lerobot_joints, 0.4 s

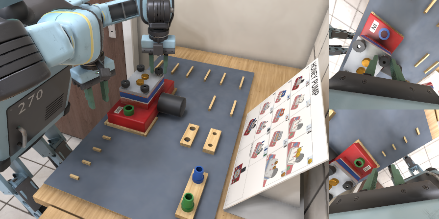R joints 141 4 -96 120 -66 73 131, 266 43 155, 0 0 -100, -35 -94 0, 38. L joints 109 70 -72 133 100 -102 -5, 349 300 144, 0 0 -100, 93 36 0, 35. Torso joints 446. Base. Camera 678 -472 626, -29 73 -62, 93 38 1
{"right_j1.pos": 141.1, "right_j2.pos": 3.8, "right_j3.pos": -96.2, "right_j4.pos": 119.5, "right_j5.pos": -65.8, "right_j6.pos": 73.0, "right_j7.pos": 130.9, "right_grip.pos": 35, "left_j1.pos": 109.0, "left_j2.pos": 70.3, "left_j3.pos": -72.0, "left_j4.pos": 133.3, "left_j5.pos": 99.8, "left_j6.pos": -101.7, "left_j7.pos": -5.2, "left_grip.pos": 32, "t1.pos": 446.1, "forward.pos": 0.0, "left.pos": 0.0, "turn_left.pos": 0.0}

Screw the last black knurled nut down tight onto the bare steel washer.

{"right_j1.pos": 141.0, "right_j2.pos": 3.8, "right_j3.pos": -96.3, "right_j4.pos": 119.5, "right_j5.pos": -65.8, "right_j6.pos": 72.9, "right_j7.pos": 130.8, "right_grip.pos": 35, "left_j1.pos": 110.2, "left_j2.pos": 70.3, "left_j3.pos": -73.4, "left_j4.pos": 133.2, "left_j5.pos": 99.9, "left_j6.pos": -101.4, "left_j7.pos": 45.7, "left_grip.pos": 32, "t1.pos": 446.4, "forward.pos": 0.0, "left.pos": 0.0, "turn_left.pos": 0.0}
